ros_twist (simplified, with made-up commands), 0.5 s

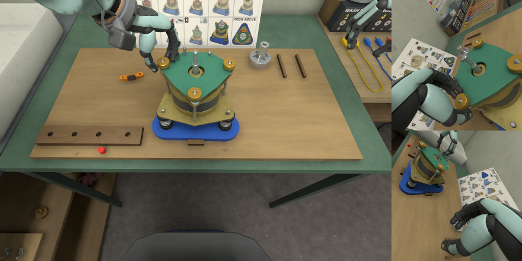R 495 -303 1024, 0 1 -100, 59 81 0, 29, tips 12 18 105, 20 60 105, 6 60 105. L 503 66 984, -1 0 -100, -76 65 1, 29, tips 13 -19 104, 20 -61 105, 5 -60 105. Base. Head 0 46. Camera 202 0 1239, 49 0 -87, 0 -100 0

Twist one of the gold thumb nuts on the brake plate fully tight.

right_twist: {linear: {x: 0.000, y: -0.001, z: 0.000}, angular: {x: 0.00, y: 0.00, z: 0.00}}
right_gripper: {position: 0.029}
right_thumb: {thumb_x: 0.000, thumb_y: 0.000, thumb_z: 0.000}
right_index: {index_x: 0.000, index_y: 0.000, index_z: 0.000}
right_middle: {middle_x: 0.000, middle_y: 0.000, middle_z: 0.000}
left_twist: {linear: {x: 0.002, y: 0.000, z: 0.000}, angular: {x: 0.00, y: -0.01, z: 2.02}}
left_gripper: {position: 0.029}
left_thumb: {thumb_x: 0.000, thumb_y: 0.000, thumb_z: 0.000}
left_index: {index_x: 0.000, index_y: 0.000, index_z: 0.000}
left_middle: {middle_x: 0.000, middle_y: 0.000, middle_z: 0.000}
cmd_vel: {linear: {x: 0.000, y: 0.000}, angular: {z: 0.000}}
head: {pan: 0.00, tilt: 0.00}
